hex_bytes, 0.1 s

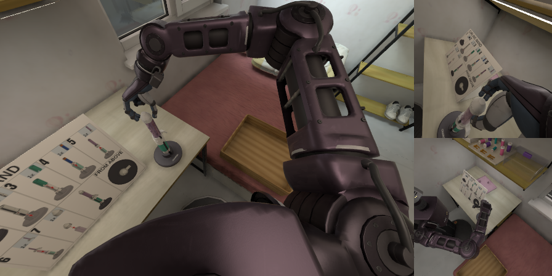R -183 322 260, 6 98 -21, -100 5 -7, 38, tips 12 14 104, 20 65 105, 5 64 105, -8 34 55, -18 33 49. Base. Camera 1360, 0 87 50, 100 0 0

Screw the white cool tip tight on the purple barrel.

8038087FF81F80668088B800800800800800800800800800800800800800800800800800800
